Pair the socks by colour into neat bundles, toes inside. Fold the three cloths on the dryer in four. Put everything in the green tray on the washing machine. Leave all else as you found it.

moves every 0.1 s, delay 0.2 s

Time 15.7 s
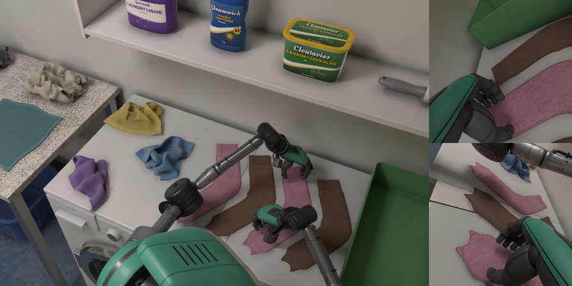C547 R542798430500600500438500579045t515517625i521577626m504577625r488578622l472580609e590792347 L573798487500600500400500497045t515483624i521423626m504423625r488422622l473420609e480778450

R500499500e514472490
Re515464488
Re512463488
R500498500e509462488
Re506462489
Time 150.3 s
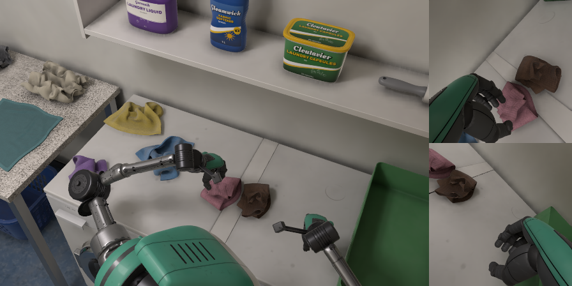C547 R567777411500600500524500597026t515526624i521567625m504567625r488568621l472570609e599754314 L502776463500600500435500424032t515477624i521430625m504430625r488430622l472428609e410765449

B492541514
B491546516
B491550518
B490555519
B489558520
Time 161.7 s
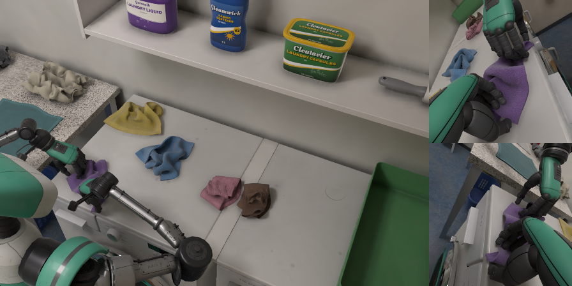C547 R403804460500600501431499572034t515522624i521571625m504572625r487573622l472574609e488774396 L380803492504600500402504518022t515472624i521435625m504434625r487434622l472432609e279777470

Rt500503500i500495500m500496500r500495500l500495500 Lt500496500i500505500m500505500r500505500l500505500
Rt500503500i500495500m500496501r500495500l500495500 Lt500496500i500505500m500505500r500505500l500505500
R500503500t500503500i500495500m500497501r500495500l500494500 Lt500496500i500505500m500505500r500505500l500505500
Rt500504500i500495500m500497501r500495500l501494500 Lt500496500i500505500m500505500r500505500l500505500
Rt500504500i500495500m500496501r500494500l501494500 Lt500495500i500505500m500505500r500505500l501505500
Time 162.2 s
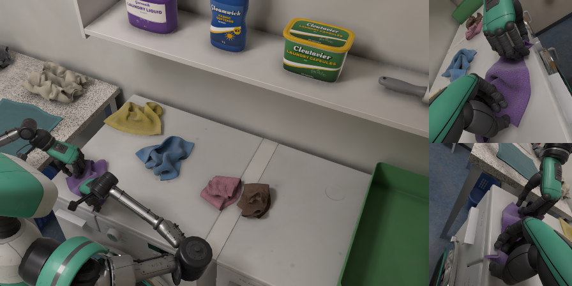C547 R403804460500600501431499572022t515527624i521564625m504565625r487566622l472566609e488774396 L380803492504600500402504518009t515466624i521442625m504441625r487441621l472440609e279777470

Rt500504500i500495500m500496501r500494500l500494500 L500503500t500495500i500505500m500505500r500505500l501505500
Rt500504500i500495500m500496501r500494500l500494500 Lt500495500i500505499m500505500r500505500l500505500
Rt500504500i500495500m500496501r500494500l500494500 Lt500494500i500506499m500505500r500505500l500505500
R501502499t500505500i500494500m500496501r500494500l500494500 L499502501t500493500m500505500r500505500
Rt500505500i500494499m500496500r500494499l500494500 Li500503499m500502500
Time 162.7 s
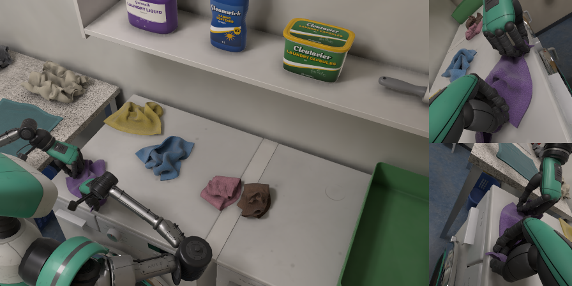C547 R403804460500600501431499572010t515532624i521556626m504557625r487558622l472557610e488774396 L380803492504600500402504518000t515460625i521449626m504448625r487448622l472447609e280777470

R501503500t500507499i500493498m500495500r500493499 Lt502482493i499509497m501505498
Rt500503499i500494498m500495500r501494499 Lt504466485i497518492m501510495
Rt500506499i499498500m500501500r501495500 Lt506458476i496524488m501513493
Rt501521493i498491496m500498498 Lt506461478i495525487
Rt503535485i498484492m500494496
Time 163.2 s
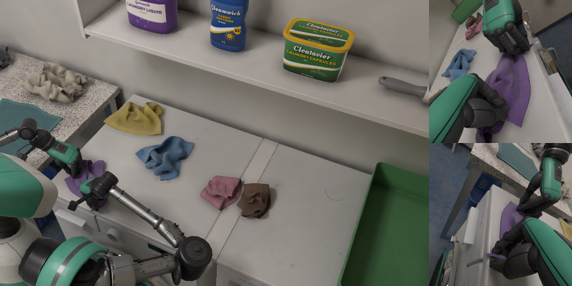C547 R403804460500600501431499572004t516532626i522551626m504552625r487550622l473549610e488774396 L380803492504600500402504518000t514454624i523449626m503452625r487453621l472451609e280777470

R500502499t504542478i498478489m501491495r501494497
Rr501494497
R500502499t504539479
Rm500491496 L500502499
R500503499t504539479
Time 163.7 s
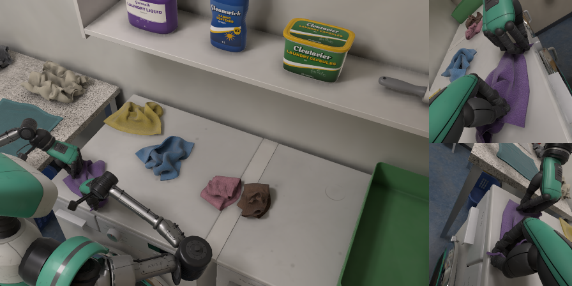C547 R403804460500600500431500572000t516537625i521551626m505551624r488547621l473549609e488774396 L380803493504600500402504518000t515451624i523449626m506453625r487453621l473451609e280777470

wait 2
R501500500499501500500 L500500500
R503498500 L500498501499498501500
R504494500499502500500 L500494501499497501500
R505489501500503500500 L500491501500496501500
R506485501500503500500 L499487501500495501500
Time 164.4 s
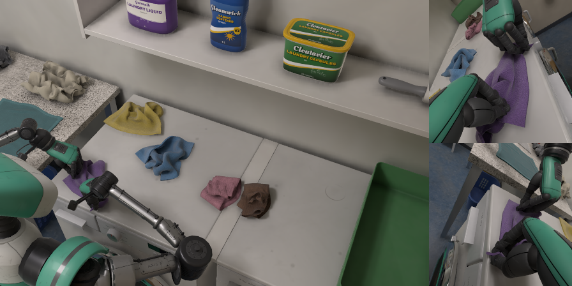C547 R403803460500600500431500572000t517537625i521551626m505551624r488546621l473549609e488774396 L380803493503600500401503516000t515451624i523449626m506453625r487453622l473451609e280777470

R507484501500503500500 L499485501500494502500
R506485501500503500500 L500486501500494502500
R506487501500503500500 L501488501500495501500
R505490501 L500491501500496501500
R503492501500502500500 L500493500
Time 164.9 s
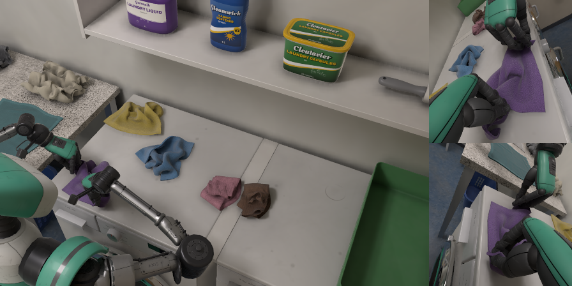C547 R406796460500600500435500576000t517537625i521551626m505551624r488544620l473549610e489770395 L380796493501600500400501507000t515451624i523449626m506453625r487453622l473451609e281775472

R501496501500501500500
L500499500
R500500500
hold
hold
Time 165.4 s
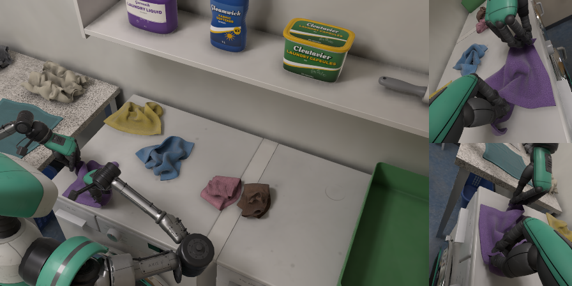C547 R408794461500600500436500577000t517537625i521551626m505551624r488543620l473549610e490770396 L380794494500600500400500505000t515451624i523449626m506453625r487453622l473451609e281775472

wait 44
L500499497500499500500t505469483i495521490m499509495r500498500l499499500
L500499494500498500500t502489494i497508496m499498499r500492500l497492501
L500498489500497500500t500512500i498491499m498484500r499479502l499484501
L501498486500496500500t499521501i498485499m499483501r500484501l501483500
L501498483500496500500t500523502m499483502r501492499
L501499482500496500500m499491501r501496499l501493499
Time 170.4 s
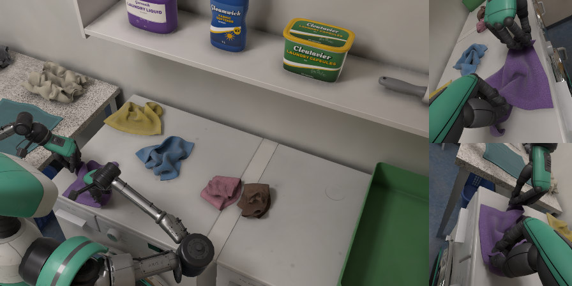C547 R408794461500600500436500577000t517537625i521551626m505551624r488543620l473549610e490770396 L380794491500600500400500502000t515454623i522443626m505446624r487439623l471439610e280774472

L501500481499497500500
L501502480499497500500r500497500
L500504479500497500500
L499507479500498499500
L499510482500498499500
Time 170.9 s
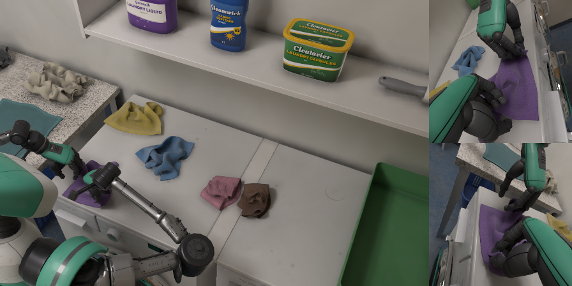C547 R408794461500600500436500577000t517537625i521551626m505551624r488543620l473549610e490770396 L380794482500600499400500496026t515474625i522432625m504432626r488432622l472429609e278773470

L499512486500499499500
L500513492500499499500
L500513497500500498500
L500511499
L499508500
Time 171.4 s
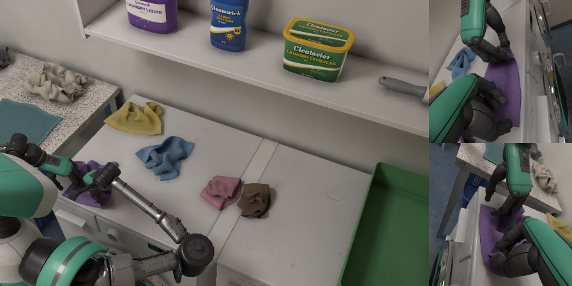C547 R408794461500600500436500577000t517537625i521551626m505551624r488543620l473549610e490770396 L380799474502600500400501493027t515474625i522432625m504432626r488432622l472429609e274772467

L500504500
hold
L500500500
hold
hold
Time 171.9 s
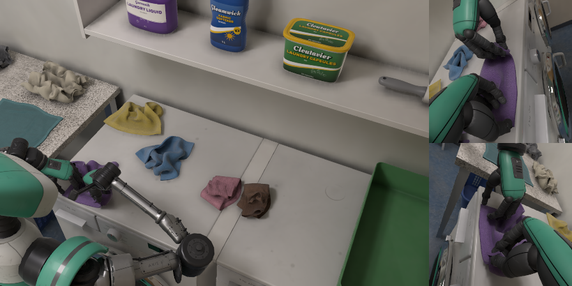C547 R408794461500600500436500577000t517537625i521551626m505551624r488543620l473549610e490770396 L380802474503600500400503493027t515474625i522432625m504432626r488432622l472429609e272772465

L500502500
L500505500
L500507500
L500507500
L500506500
Li499500500
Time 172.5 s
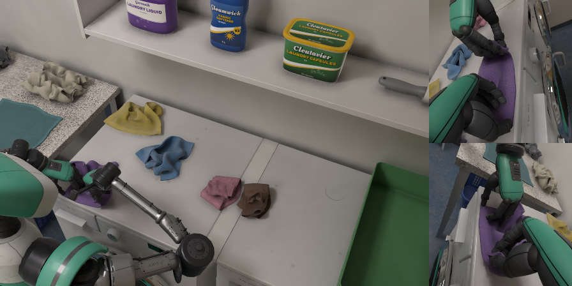C547 R408794461500600500436500577000t517537625i521551626m505551624r488543620l473549610e490770396 L380804474503600500400503493026t515474625i522432625m504432626r488432622l472429609e272772465

L500504500
L500503500t500501500
hold
L500502500500500499500m500500499
hold
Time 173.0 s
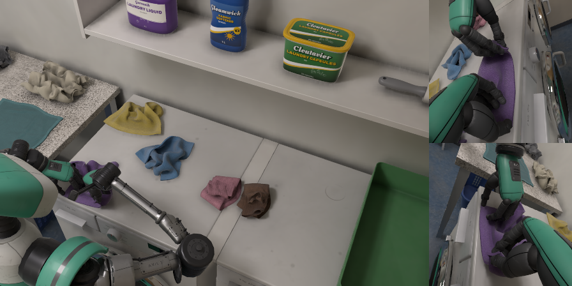C547 R408794461500600500436500577000t517537625i521551626m505551624r488543620l473549610e490770396 L380804474503600500400503493026t515474624i521432625m504432626r488432622l472429609e272772465

hold
hold
Lm500500501
Li501499500
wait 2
Lt500496500i500504500m500505500r500505500l500505500
hold
Lt500495500i500505500m500506500r500505500l500505500
Lt500496500i500505500m500505500r500505500l500505500
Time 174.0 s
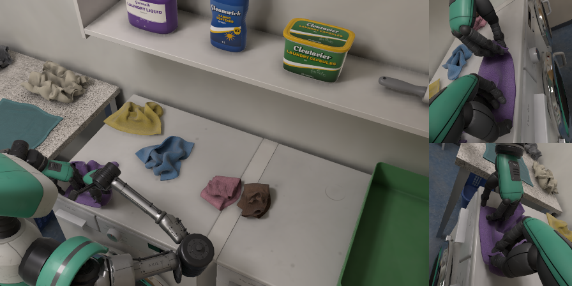C547 R408794461500600500436500577000t517537625i521551626m505551624r488543620l473549610e490770396 L380804474503600500400503493026t515474624i521433625m504433626r488433622l472430609e272772465

Lt500496500i500505500m500505500r500505500l500505500
Lt500496500i500505500m500506500r500505500l500505500
Lt501496500i500505500m500506500r500505500l500505500
L500503500t501495500i500505500m500506500r500505500l500505500
Lt501495500i500505500m500506500r500505500l500505500
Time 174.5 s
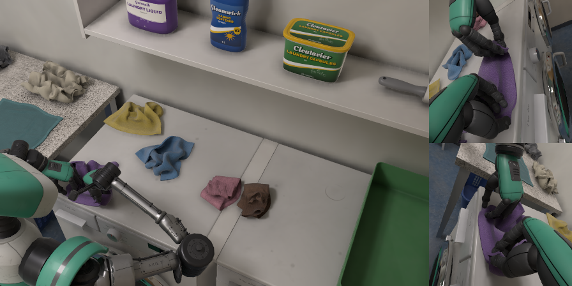C547 R408794461500600500436500577000t517537625i521551626m505551624r488543620l473549610e490770396 L380804474504600500400504493010t514467624i521441625m504443626r488442622l472440609e272772465

Lt500495500i500506500m500506500r500506500l500505500
Lt500494500i500506500m500506500r500506500l500505500
L499503500i499507498m500501499r500505500l500505500
Lt501488497i499508498m501505498l500504500
L499503501t503473489i498514494m501510495
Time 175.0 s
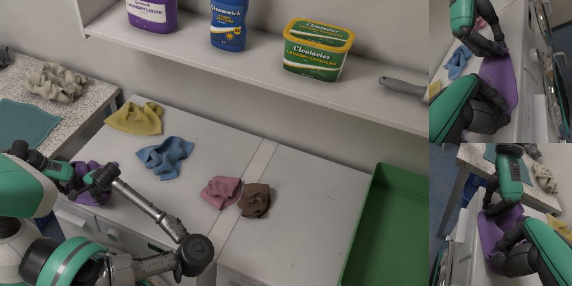C547 R408794461500600500436500577000t517537625i521551626m505551624r488543620l473549610e490770396 L380804474504600500400504493001t514465626i522448626m504449627r488451622l472448609e272772465

Lt506461480i498521490m501514493
Lt506458477i498524488m501515492
L499502500
hold
hold
